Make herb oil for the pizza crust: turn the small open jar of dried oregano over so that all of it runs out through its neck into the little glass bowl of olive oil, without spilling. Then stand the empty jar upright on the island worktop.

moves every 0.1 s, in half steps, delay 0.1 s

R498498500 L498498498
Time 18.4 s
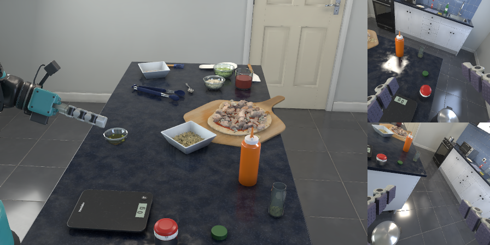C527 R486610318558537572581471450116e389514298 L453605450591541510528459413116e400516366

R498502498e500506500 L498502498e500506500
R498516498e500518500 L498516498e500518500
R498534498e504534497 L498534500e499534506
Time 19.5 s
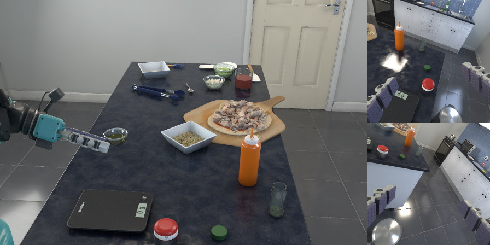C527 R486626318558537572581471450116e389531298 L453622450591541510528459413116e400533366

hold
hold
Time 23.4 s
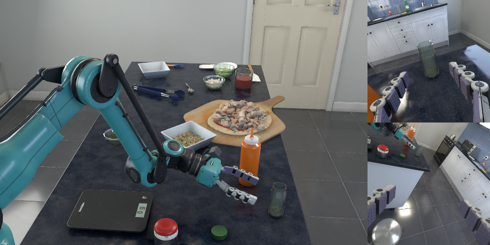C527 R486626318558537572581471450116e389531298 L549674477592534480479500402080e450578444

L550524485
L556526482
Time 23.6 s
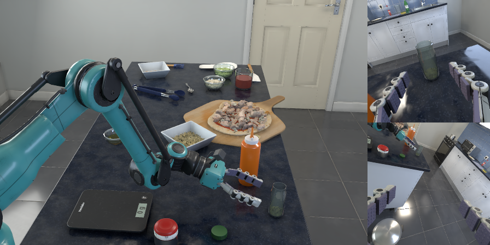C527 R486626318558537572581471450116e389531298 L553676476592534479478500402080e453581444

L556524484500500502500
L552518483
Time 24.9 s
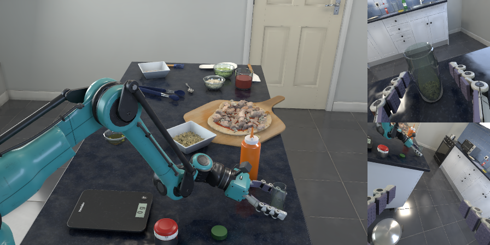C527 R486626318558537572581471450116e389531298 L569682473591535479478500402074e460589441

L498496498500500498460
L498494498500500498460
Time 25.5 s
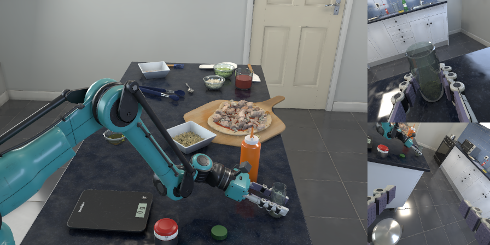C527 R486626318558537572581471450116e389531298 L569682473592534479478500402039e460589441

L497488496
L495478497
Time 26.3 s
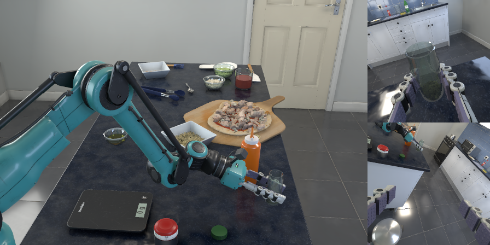C527 R486626318558537572581471450116e389531298 L561667472592535482480501402039e452571437

L374440524500484498500
L370454533500484498500
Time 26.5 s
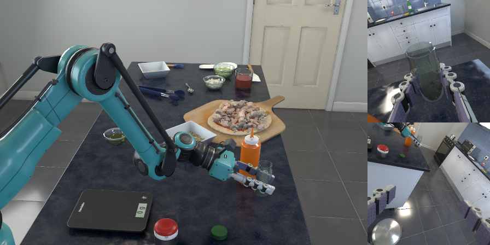C527 R486626318558537572581471450116e389531298 L551660473593535486484501401039e446564436

L370464541500482498500
L369472550500482500500
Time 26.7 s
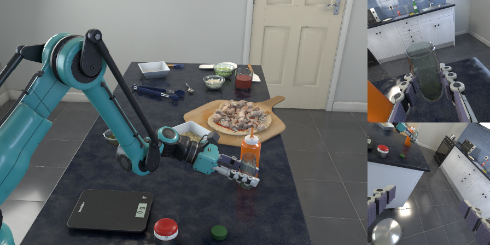C527 R486626318558537572581471450116e389531298 L540657476593534490490501401039e440560436

L371478558500480500500
L372482563500478500500
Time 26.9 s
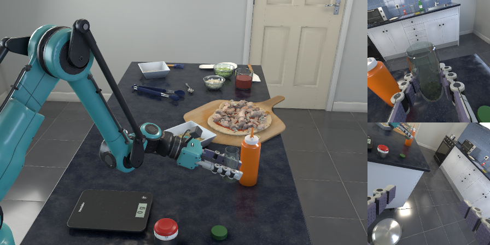C527 R486626318558537572581471450116e389531298 L529655481594534496495501400039e434557437

L375484567500478500500
L378486572500476500500
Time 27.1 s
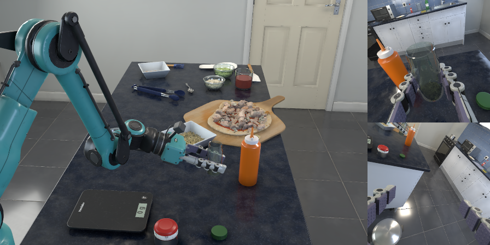C527 R486626318558537572581471450116e389531298 L518654486594534502502500400039e428555438

L379490576500476500500
L382492580500476500500
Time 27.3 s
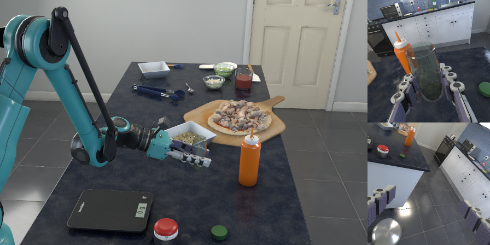C527 R486626318558537572581471450116e389531298 L507653493594534508509500400039e423554439

L383494584502476500500
L386494589504476501500
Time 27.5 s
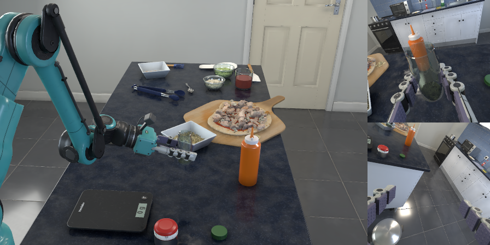C527 R486626318558537572581471450116e390531298 L497652500593534515516500401039e418553441

L388496591509476502500
L391498592513478503500
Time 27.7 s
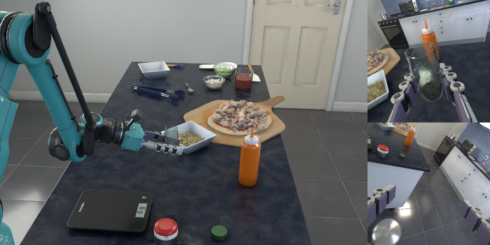C527 R486626318558537572581471450116e390531298 L487652508591534522523502403039e413553442

L391498594515480505500
L394500598518482507500
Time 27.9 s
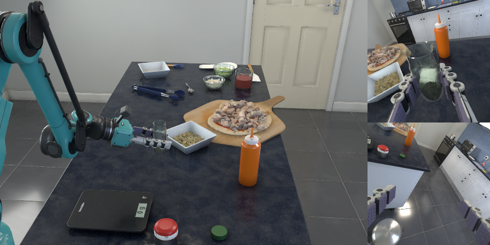C527 R486626318558537572581471450116e390531298 L478652516589534529529506404039e409554444

L396500599520482508500
L400502600522484510500
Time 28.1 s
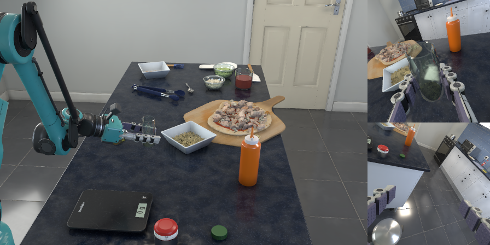C527 R486626318558537572581471450116e390531298 L469652524587534535533511406039e405555446

L403502602523484512500
L406504605523486514500
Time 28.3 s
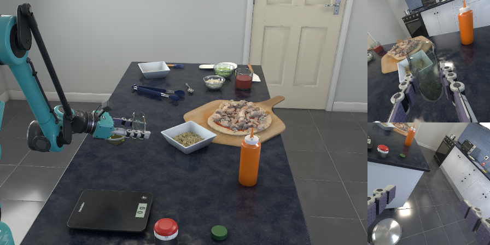C527 R486626318558537572581471450116e390531298 L461653533584534541537519409039e402557448

L408504607523486514500
L410506609521486514500
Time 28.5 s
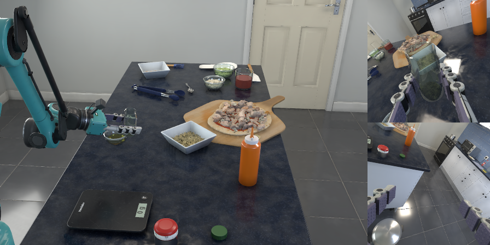C527 R486626318558537572581471450116e390531298 L453654543581534547540526412039e399559451

L415508612521486512500
L418512615519488512500
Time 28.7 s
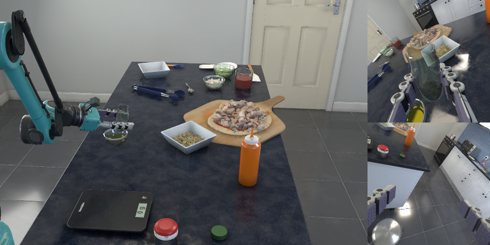C527 R486626318558537572581471450116e390531298 L445655553578534552542533416039e396562453

L422516616517488511500
L426522617515488511500
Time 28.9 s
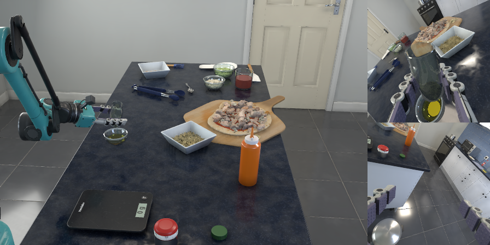C527 R486626318558537572581471450116e390531298 L438656563575534557543540419039e394567457

L438528613510488508500
L448536603508490507500
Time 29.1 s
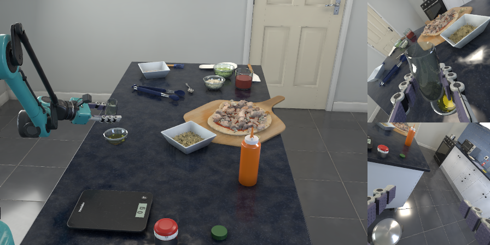C527 R486626318558537572581471450116e390531298 L432658573572534560544544422039e392573461

L466540574505492503500
L479538545
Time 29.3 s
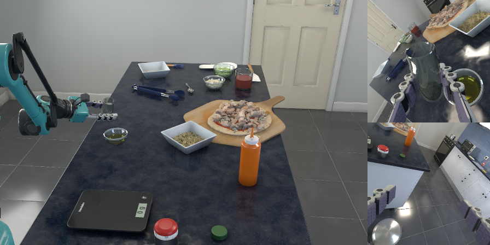C527 R486626318558537572581471450116e390531298 L428662582570534563545546424039e390579464

L492524520502496502500
hold
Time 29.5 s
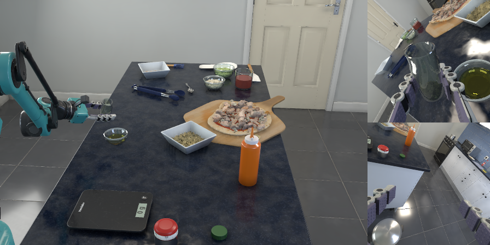C527 R486626318558537572581471450116e390531298 L426666586569534564546547425039e390583466

L500498498500498500500
hold
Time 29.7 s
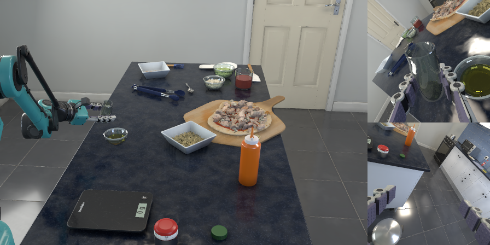C527 R486626318558537572581471450116e390531298 L426666587568534565547548426039e390583466

hold
hold
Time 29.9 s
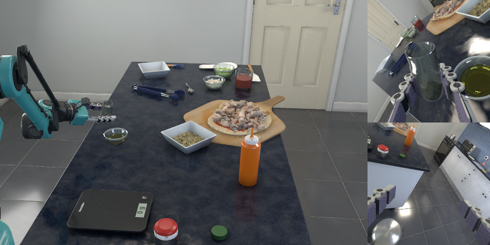C527 R486626318558537572581471450116e390531298 L426666587568534565547547426039e390583466

L500494498506504507500
L498490498513508516500
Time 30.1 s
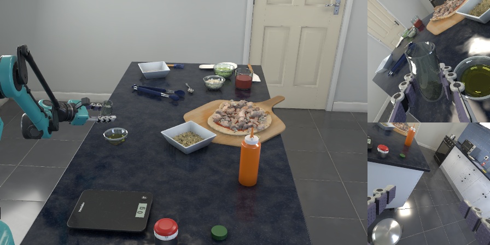C527 R486626318558537572581471450116e390531298 L426666587568534565547547426039e390583466

L498492500528514529500
L501498504541520539500
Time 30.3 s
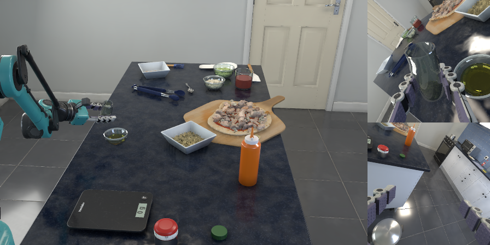C527 R486626318558537572581471450116e390531298 L426666587568535565542553427039e390583466

L502504508551524547500
L502510512556528552500
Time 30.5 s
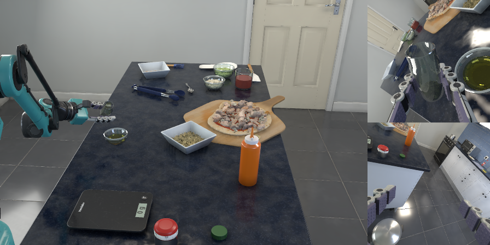C527 R486626318558537572581471450116e390531298 L426666587568534565530567432039e391583466

L502512512556528554500
L504514511557530556500
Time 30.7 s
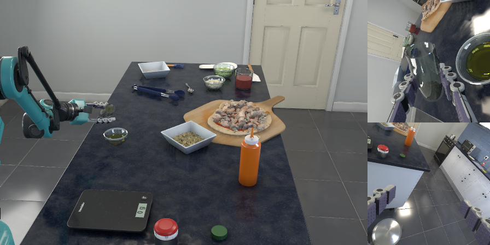C527 R486626318558537572581471450116e390531298 L426668589568534565513581443039e391585467

L508512509557528556500
L510510508556528554500
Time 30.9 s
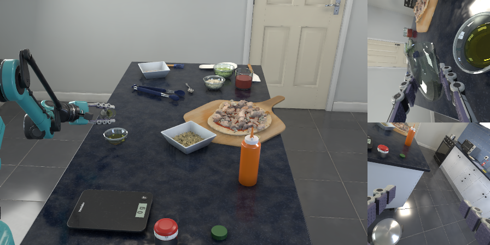C527 R486626318558537572581471450116e390531298 L427669590568535565494590458038e391587468

L511504506553526548500
L511498504550524543500
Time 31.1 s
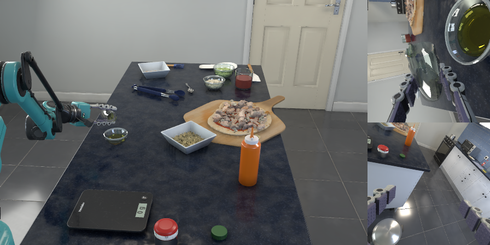C527 R486626318558537572581471450116e390531298 L428670591568534565477594475038e392588468

L511490502545520538500
L510484500541518532500
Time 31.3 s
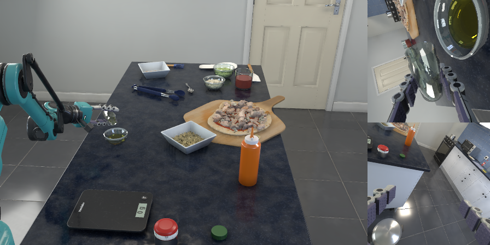C527 R486626318558537572581471450116e390531298 L429670591568533565463593491038e392589468

L509482496538516527500
L509480494537514523500
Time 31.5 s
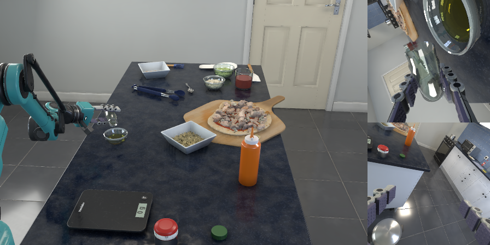C527 R486626318558537572581471450116e390531298 L430669591569532565454589504038e392589468

L509480492537512519500
L509480492537510519500
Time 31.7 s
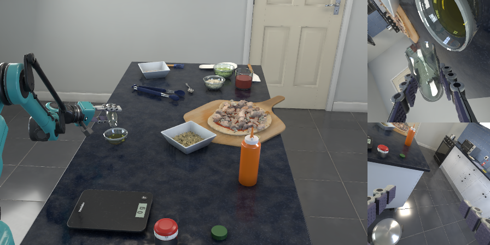C527 R486626318558537572581471450116e390531298 L431668591569530566450586513038e392588468

L510480490539510519500
L510480488539510519500
